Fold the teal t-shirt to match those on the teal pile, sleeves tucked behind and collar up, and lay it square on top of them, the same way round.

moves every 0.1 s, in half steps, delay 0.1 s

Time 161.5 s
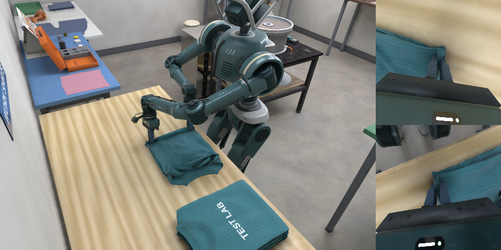C538 R511738543504594467541468415009e484684633 L462739516505595468454531583008e514668488

R502508499502500500495
hold
hold
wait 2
R505496497 L501492494
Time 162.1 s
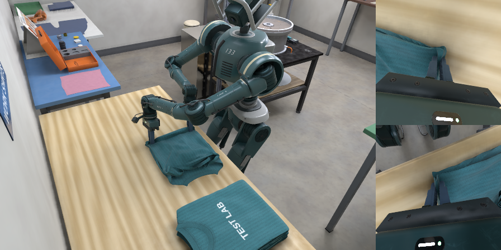C538 R511738543504594467542469415008e484684632 L462739516505595468454530584008e515668487

R506484493502500500500 L504480491
R507472489503498503500 L505468489501500502500
R509462488 L507460489501500504500
R509454488501498504500 L507454489501500504500
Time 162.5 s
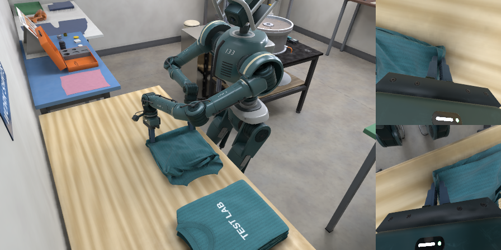C538 R512733542503595469543471414007e483684630 L463734514504595469454529584008e515667483

R509450488501498504500 L505452489501502504500
R509450488503498505500 L507452487503502505500
R509450486 L507450487
R508454485501498502500 L507454489501500502500e502474474
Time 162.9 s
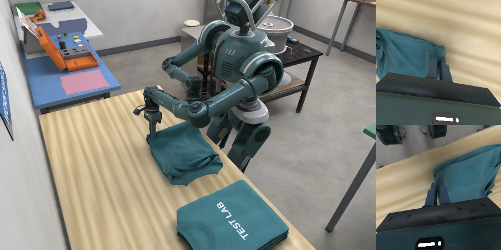C538 R514723539500595470545473415007e481682623 L464723512500596471454526585008e516663476

R509460490501498502500 L506460491501502504500
R506464491501500504500 L504464491
R506470491501500502500 L504470493501500502500
R503484495
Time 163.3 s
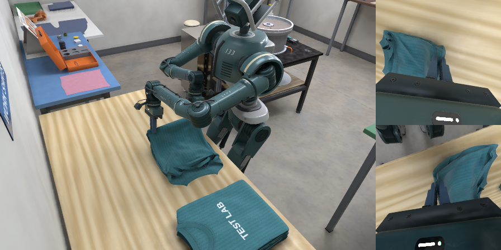C538 R515714537498596471545475414007e479681616 L466715510498596471454524585008e517658471

L500496500
hold
L500500500
hold
R502498500 L500498498
R502488499 L501490496
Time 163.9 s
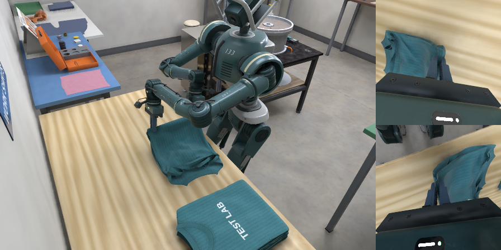C538 R515713536498596471546476414007e478680614 L466713510498596472454524585008e517658470

R503476495500500502500 L503478495498502501500
R506470491e491484475 L504470493
R506466491500500502500 L504466491
R506462491 L506462491500500502500e502472484
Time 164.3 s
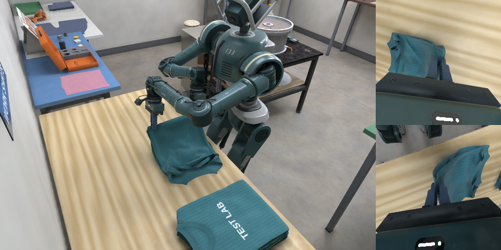C538 R516708535497596471546476414007e477678610 L466708508497596471454524586008e518656469

R509458490498500501500e485472468 L507458489e500456482
R507454487e478454464 L507454487498502501500e500448482
R508452485e476446463 L507452487498502501500e502446482
R509448486500502502500e476440462 L507448487e502444482
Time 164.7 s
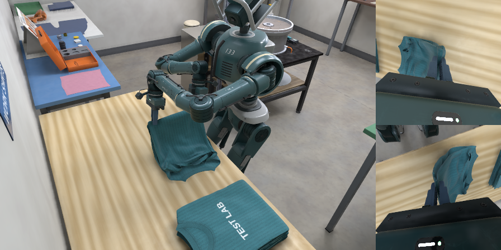C538 R517698532495595470546476415007e474672604 L468699506495595470455525586008e518648465

R509446486498502501500e482436461 L509446488500500502500e506440485
R509444486498500501500e486436464 L509446486497502503500e506434485
R510442484498500501500e485428466 L508444485e508440483
R512440484498502501500e490422465 L508442485498502501500e511448488
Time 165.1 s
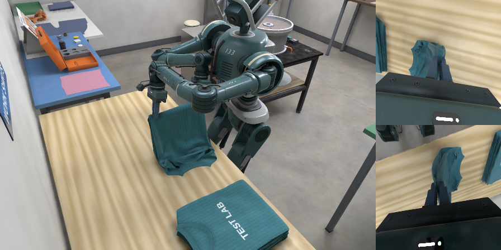C538 R519687529494595469545475414007e470659596 L470687503493595469455525586008e519635461

R510440484e493420470 L509440486e513444489
R510440484500500502500e498424473 L510440484498500501500e517448488
R510438484497500503500e503438472 L509440486497502503500e519446490
R509440486e505444477 L509442486e520446492
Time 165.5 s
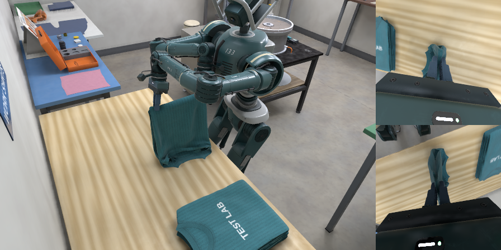C538 R521674526492594468545475414007e468642589 L472674500492594468455525586008e522623459

R509442486498502501500e506432483 L508442485e520452494
R509444486498502501500e510436484 L508444485498502501500e520456494
R509446486 L508446485e523450497
R509448486498500501500 L509450488497500503500e521458499
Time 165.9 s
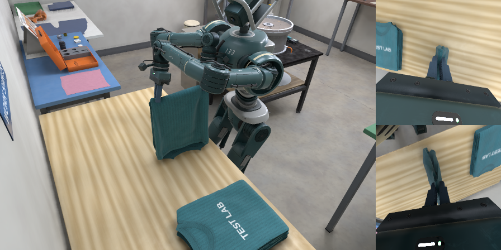C538 R523661523490594467544475414007e470628584 L473662497490594467456525586008e526612457

R509450488e513448489 L507450487e523462499
R509452488498500501500e513436497 L507454487498502501500e522460501
R507456487498500501500e514450495 L507456489e520466501
R507460489498502501500 L506460491500500502500e516476500
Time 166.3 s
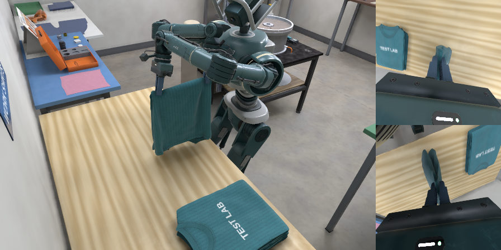C538 R525651520488593466544474414007e472618582 L475651494488593466456526586008e531603457

R506464491 L504466491500500502500e518474502
R504468493500500502500 L504468491e518472504
R503474495500500502500 L504472493498502501500e516476504
R503484497 L501484496e508486502
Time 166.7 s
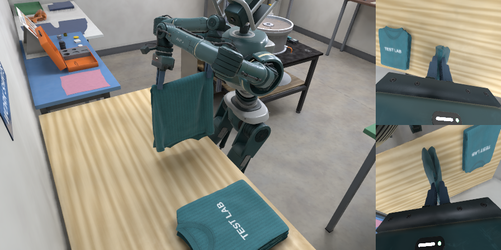C538 R526643518487593466544474414007e475612581 L476644492487593466456525586008e535597457

R502494499
hold
hold
hold
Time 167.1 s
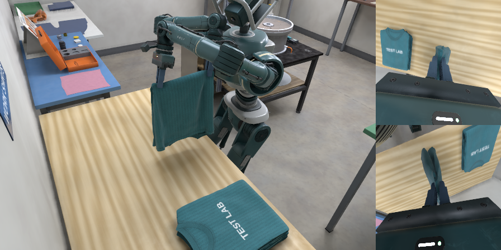C538 R526642517487593465544474414007e476611580 L476643492487593465457526586008e536595458

hold
L500500500
hold
hold
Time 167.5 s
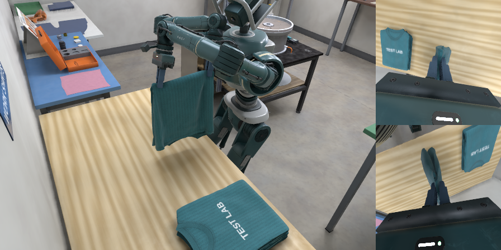C538 R526642517487593465544474414007e476611580 L476643492487593465457526586008e536595458

hold
hold
hold
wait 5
R495500503502496500500e498494510 L497500495504494501500
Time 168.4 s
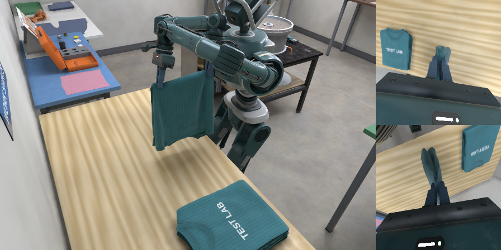C538 R526642517487593465544474414007e476611580 L476643492487593465457526586008e536595458

R488500507506490501500e496490518 L496500493506490501500
R484498508508488502500e496490518 L494500490508488502500
R483498510510486502500e496490518 L494500488510488502500
R481500512510484502500 L495500486510486502500
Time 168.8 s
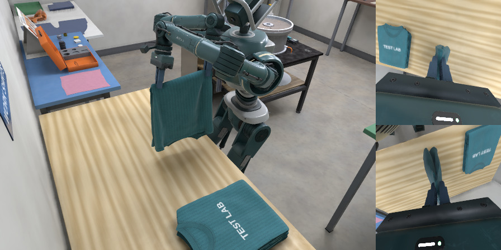C538 R524642519488594468549477416007e475609583 L476643491488594468451522584008e536596457

R478500513510484502500 L495500486509484504500
R476498513511484505500 L494500488511482505500
R476500513513482505500e498488516 L495498486513482505500
R474500514513480505500e498480524 L495498485513482505500
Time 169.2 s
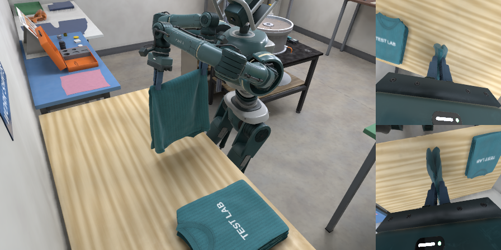C538 R519642521489596474559485420007e473609586 L474643488489596474441514580007e538598454

R472498516511480505500e499484522 L495500486513482505500
R470498515513480507500e499484520 L495500486513480507500
R468500513514478509500e504478519 L495500485513478507500
R466500513514478509500e502482517 L497500485513478507500
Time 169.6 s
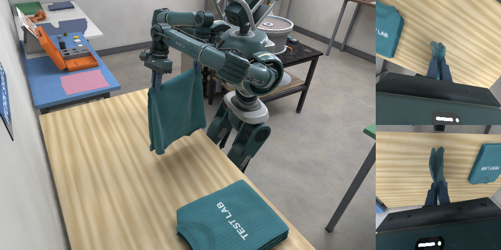C538 R513642524489598482570495429007e473606591 L473643485488598482430504571007e540600451

R464500514512478509500e502484519 L497498487514478509500
R464500514512478509500e506478520 L499498487514478511500
R462498514514478509500e508472520 L499500487514478511500
R460498511514476511500e510472519 L499500487514478511500
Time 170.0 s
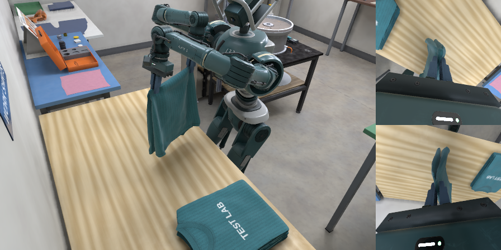C538 R506642527485598489581507442007e474602595 L473642482484598490419493558007e544602448

R460500511513476513500e507480514 L499500487512478511500
R460500511511478513500e507482514 L500500490512478511500
R459498509511478513500e509478514 L500498490511478513500
R459500509511478513500e506486512 L500500492511478513500
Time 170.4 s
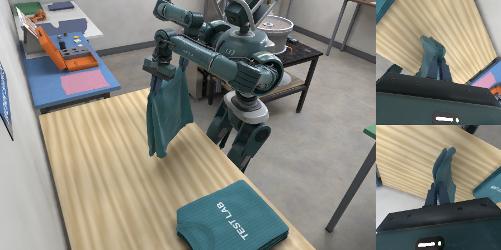C538 R497642530477597496588519457007e475597599 L473643479477597496412481543007e548604444

R459500509511478515500 L500498492511478513500
R457500506509478514500 L502500492509478514500
R460498505507478514500 L501500494509478514500
R460500505507480514500 L501498494509480514500
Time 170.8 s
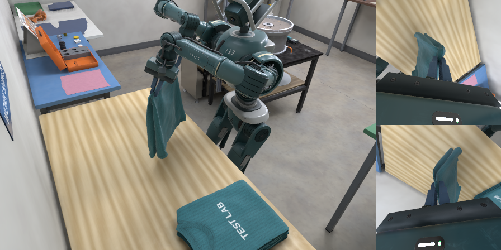C538 R488642531468595499592531474007e476595601 L473643478468595499408469526007e553606440

R462500505507480516500 L501498496507482514500
R462500503507480516500 L502500499507482514500
R465498502507482514500 L502500499505482514500
R467500500505484514500 L502498499505482514500
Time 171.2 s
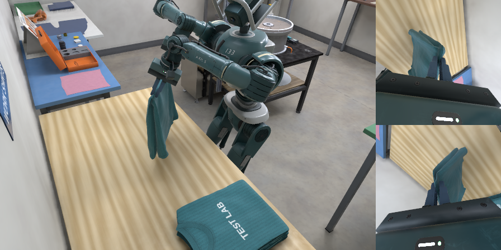C538 R479642532458591498590541490007e475596603 L473643477458591499410458510007e558607438

R467500500503484513500 L502500499505484514500e517498496
R469500499504484511500 L502500500504486511500
R471498499504486511500 L502498500502486511500
R473500500502488511500 L502498500502488509500
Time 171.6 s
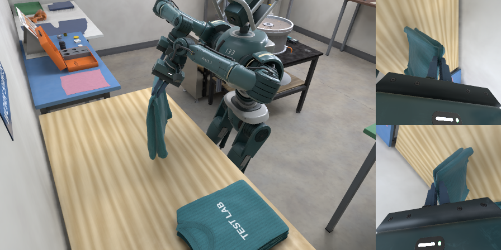C538 R472642532451587496587549502007e474597606 L474643477450586496414450498007e562607437

R475500500502488511500 L502500500502490509500
R480500499502490509500 L502500500502490509500
R482498498500490508500 L502500500502490509500
R488498499501494506500
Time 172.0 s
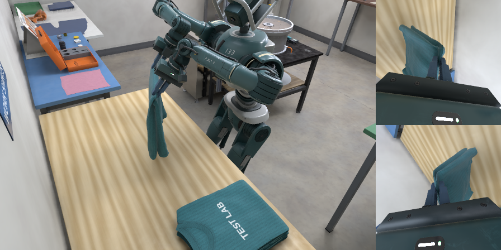C538 R467642532445583493583555510007e474597608 L474642477445583493418444490007e563608436

hold
R500500500
L500500500
hold
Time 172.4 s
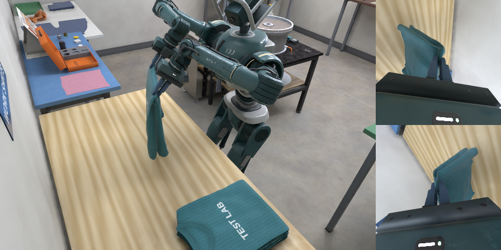C538 R465642532443582491581557512007e473598609 L474642477443582492419442488007e564608436

hold
hold
hold
R500496500 L500496500
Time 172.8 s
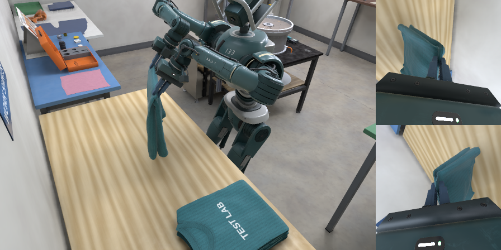C538 R465642532443582491581557512007e473598608 L474642477443582492419443488007e564608436

R500486500e502484500 L500486500e500484502
R500468500e502466500 L500468500e500466500
R502454500e502454500 L500454500e500456500
R502450500e502454500 L500448500e500454502
